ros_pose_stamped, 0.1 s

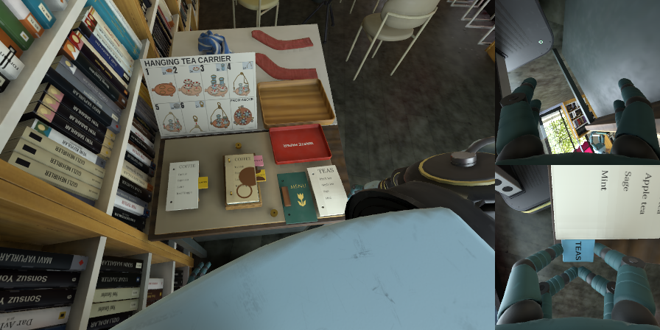R 155 -488 821, 12 12 -99, 93 -36 6, 38, tips 18 -26 131, 19 28 131, -19 6 125, -19 -5 125. L 183 85 650, 25 -71 -66, 88 -12 46, 112, tips 19 66 131, 19 -66 131, -19 -66 131, -19 66 131. Base. Head -27 60. Camera 108 -33 1529, 44 -23 -87, -46 -89 0
right_pose: {position: {x: 0.1551, y: -0.4876, z: 0.8213}, orientation: {x: -0.821, y: -0.564, z: -0.083, w: 0.019}}
right_gripper: {position: 0.0377}
right_thumb: {thumb_x: 0.0183, thumb_y: -0.0258, thumb_z: 0.1306}
right_index: {index_x: 0.0186, index_y: 0.0282, index_z: 0.1313}
right_middle: {middle_x: -0.0186, middle_y: 0.0062, middle_z: 0.1250}
right_ring: {ring_x: -0.0186, ring_y: -0.0050, ring_z: 0.1247}
left_pose: {position: {x: 0.1827, y: 0.0854, z: 0.6497}, orientation: {x: 0.739, y: 0.533, z: -0.119, w: 0.395}}
left_gripper: {position: 0.1117}
left_thumb: {thumb_x: 0.0186, thumb_y: 0.0661, thumb_z: 0.1310}
left_index: {index_x: 0.0186, index_y: -0.0661, index_z: 0.1310}
left_middle: {middle_x: -0.0186, middle_y: -0.0661, middle_z: 0.1310}
left_ring: {ring_x: -0.0186, ring_y: 0.0661, ring_z: 0.1310}
base: {forward: 0.0000, left: 0.0000, turn_left: 0.000}
head: {pan: -0.475, tilt: 1.051}

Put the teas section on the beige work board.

right_pose: {position: {x: 0.1526, y: -0.4895, z: 0.8055}, orientation: {x: -0.826, y: -0.563, z: -0.021, w: 0.005}}
right_gripper: {position: 0.0227}
right_thumb: {thumb_x: 0.0184, thumb_y: -0.0035, thumb_z: 0.1235}
right_index: {index_x: 0.0186, index_y: -0.0087, index_z: 0.1153}
right_middle: {middle_x: -0.0186, middle_y: -0.0046, middle_z: 0.1190}
right_ring: {ring_x: -0.0186, ring_y: 0.0052, ring_z: 0.1194}
left_pose: {position: {x: 0.1833, y: 0.0854, z: 0.6495}, orientation: {x: 0.739, y: 0.533, z: -0.119, w: 0.395}}
base: {forward: 0.0001, left: 0.0000, turn_left: 0.000}
head: {pan: -0.474, tilt: 1.049}
